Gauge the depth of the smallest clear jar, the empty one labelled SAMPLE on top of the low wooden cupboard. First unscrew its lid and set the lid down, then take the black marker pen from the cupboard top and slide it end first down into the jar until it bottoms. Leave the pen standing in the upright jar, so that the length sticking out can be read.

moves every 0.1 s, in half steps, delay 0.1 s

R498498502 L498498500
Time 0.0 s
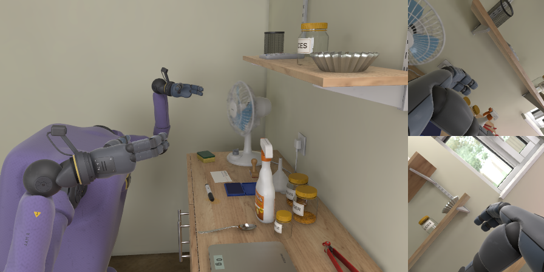C516 R467551425552490585585493448082t517489604i526592607m507592607e402630398 L485552607525501403405483475083t517511604i526408607m507408607e443623649

R496492502 L496492500e491494505
R492478499e508486503 L492478501e476478518
R490460499500500498500e512470503 L490460501500500498500e464460523
R492448501e510458501 L492448501e462448521
R496442502e506446499 L496442502e468440517
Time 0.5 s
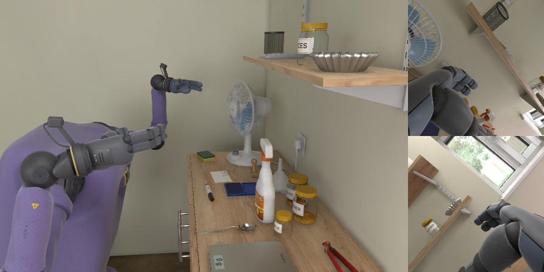C516 R466545425551489585585492448082t517489604i526592607m507592607e403627398 L484546607525501403404484475083t517511604i526408607m507408607e439618653

R498448500e502450498 L500448502e473446512
R500456500e498456500 L500456500e475452508
R500460500e498462502 L500460500e478458504
R500458502e500460502 L500460502e478456504
R500462502e502464504 L500464502e477458506
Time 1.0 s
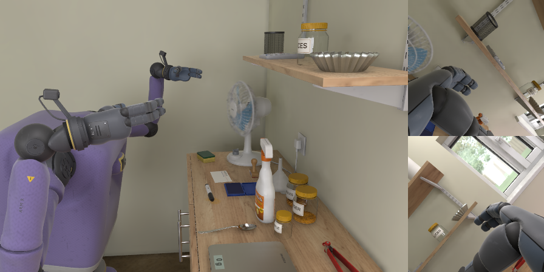C516 R466532425551489585585492448082t517489604i526592607m507592607e404614398 L484533607525501403404484475083t517511604i526408607m507408607e431603656

R502474500e501476508 L502476500e475468506
R504490500e503490508 L504492500e482484504
Re504500504 L502500500500500502500
L500500500
hold
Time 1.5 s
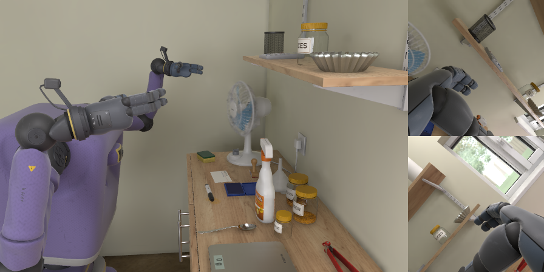C516 R467529425551490585585492448082t517489604i526592607m507592607e404609399 L485530607525501403405483475083t517511604i526408607m507408607e426596657

R494496499500500500500
R500500504500502502500t500504501i500495500m500495500
R524518518498504504500
R549538533495508508500i500495500m500495500
R564552542495512510500t500503501i500499500m500499500
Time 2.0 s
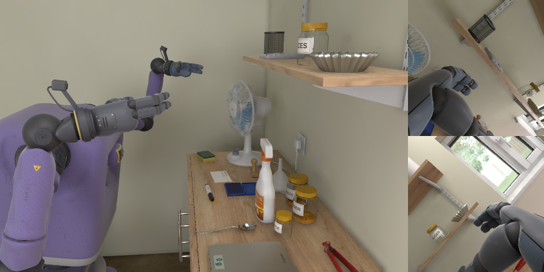C516 R471532427554492584584494446079t517493605i526588607m507588607e404609399 L485530607525501403405483475083t517511604i526408607m507408607e426596658

R568558546493514509500t500511502i500495501m500497501
R568562546493514511500t500503501i500499500m500499500
R568564546495514512500t500509501i500493500m500496500
R568566546495514512500t500515501i500488500m500494500
R566566546493514511500t501521501i500484500m500492501
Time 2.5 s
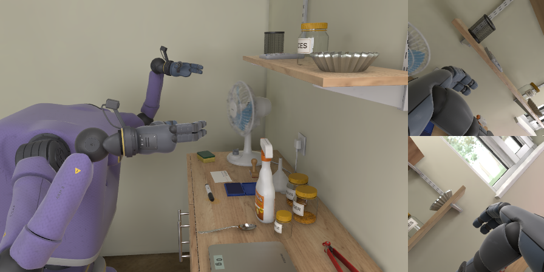C516 R491550439564503576577499436067t517501607i526583607m507583607e404609399 L485530607525501403405483475083t517511604i526408607m507408607e426596658

R564568546493514511500t500492499i500503500m500503500
R562572544493514511500
R560574542493516511500i500508499m500508499
R556576543493516511500t500493498
R554580545493516511500
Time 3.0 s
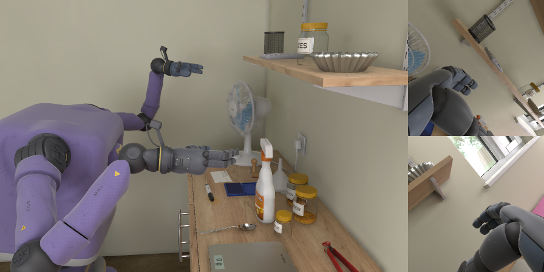C516 R509570451573515566567502426071t517497607i526584607m507584607e413608401 L485530607525501403405483475083t517511604i526408607m507408607e426596658

R552582545493516511500
R548582545493516511500
R544582544491516511500
R542584546491518511500e538544566
R540588546493518511500e534540567
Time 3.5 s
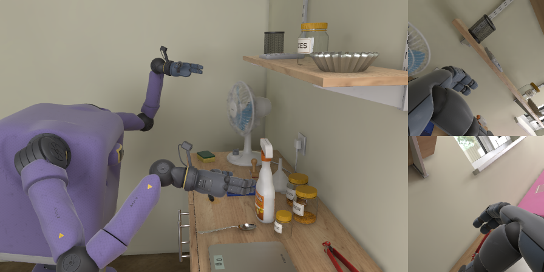C516 R523594463580528553554503416073t517496606i526584606m507584606e426622417 L485530608525501403405483475083t517511604i526408607m507408607e426595658

R538588546493518511500e530538571
R534588547493518511500e527534573
R532588547491518511500e525530575
R530586547491518511500e523524574
R524574540493516509500e520516568
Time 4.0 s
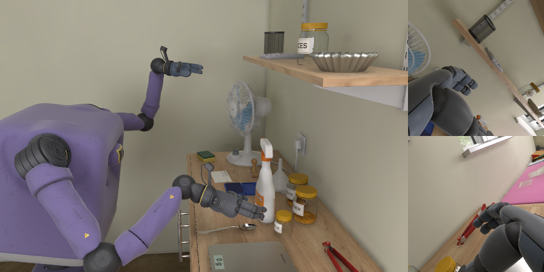C516 R534619476584541536539501408073t517496606i526584606m507584606e434632436 L485530608525501403405483475083t517511604i526408607m507408607e426596658

R519558532495514508500e517510554
R508530517
R502506504500502502500
hold
hold
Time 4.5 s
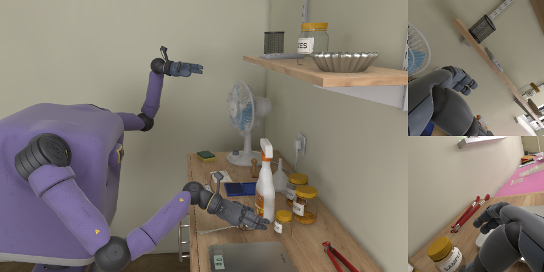C516 R537630482584546528532500405073t517496606i526584606m507584606e437634447 L485530608525501403405483475083t517511604i526408607m507408607e426595658

R498498498
hold
R496498496
R496496496
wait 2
R522512506
R545526512
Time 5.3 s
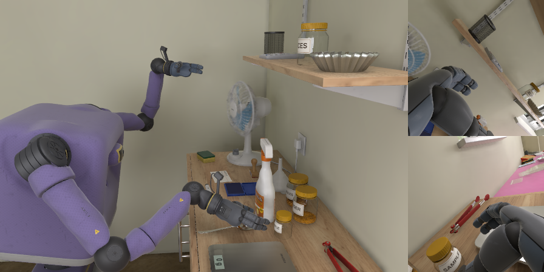C516 R537630481584546528532500405073t517496606i526584606m507584606e437634447 L485530608525501403405483475083t517511604i526408607m507408607e426595658

R555532517
R555532517
R553532517
R549530515e533474539
R541524512
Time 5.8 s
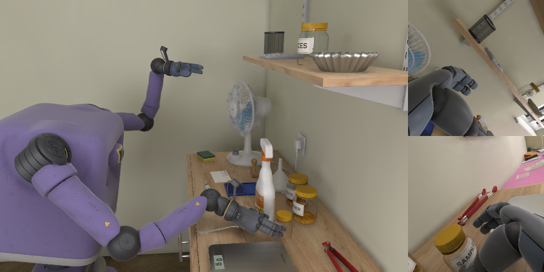C516 R551639486584546528532500405073t517496606i526584606m507584606e444631457 L485530608525501403405483475083t517511604i526408607m507408607e426595658

R531516509
R514510505
R502500500
hold
hold
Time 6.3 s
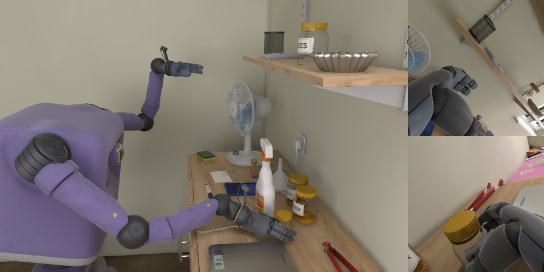C516 R559643488584546528532500405073t517496606i526584606m507584606e448627463 L485530608525501403405483475083t517511604i526408607m507408607e426595658

hold
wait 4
Rt500505500i500495500m500495500 L501510472523512488500t500489501i500512500m500512500
L505526444548526476500t500490503i500507502m500504501
Ri500495500m500495500 L509534428561534469500t500498501i500503500m500503500
Rt500504500i500495500m500495500 L505538426563536468500t500496500i500503500m500503500
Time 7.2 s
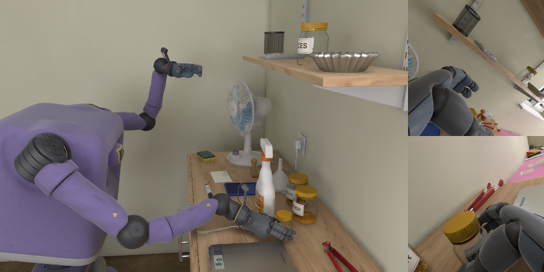C516 R559643488584546528532500405066t517499606i526581606m507581606e448627463 L485533602516516403402495483073t517504606i526415607m507415607e428594656

Rt500505500i500495500m500495500 L501540428563540466500t500498499i500502499m500502499
Ri500495500m500495500 L496542431559542465500i500503499m500503499
Rt500504500i500495500m500495500 L494546435556546463500t500498500i500504500m500504500
Rt500504500i500495500m500495500 L492550439554548461500t500485501i500511500m500506500
Rt500504500i500495500m500495500 L491552443552550461500t500499500i500501500m500501500
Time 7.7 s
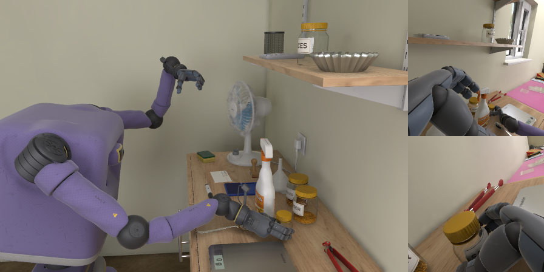C516 R559643488584546528532500405052t517505606i526573606m507573606e448627463 L485548583494569428410527533066t517500606i526419607m507419607e438590648

Rt500504500i500495500m500495500 L489552447550552460500t500488500i500508500m500504500
Rt500506500m500498500 L489554449548554460500t500506499i500498500m500498500
Rt501523497i500486497m500493499 L490556453546556462500
Rt503538491i500476493m500487498 L492558457542560464500
R496492500t503542487i500472490m500485496 L492558459538562463500
